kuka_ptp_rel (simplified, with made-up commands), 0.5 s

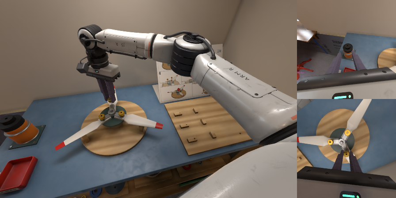R joints 96 9 -92 53 -84 93 -85, 585 -74 131, 0 0 -100, 77 64 0, 23. L joints 96 69 -85 127 -126 77 68, 542 304 225, 74 9 -67, 12 -99 0, 43. Torso joints 377. Base. Head -28 42. Camera 144 -39 493, 66 -35 -67, -47 -88 0

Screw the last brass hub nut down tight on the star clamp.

R: PTP_REL {A1 -1.90, A2 0.24, A3 -0.73, A4 0.65, A5 -0.90, A6 -1.98, A7 0.33}
R: GRIP(0.0)
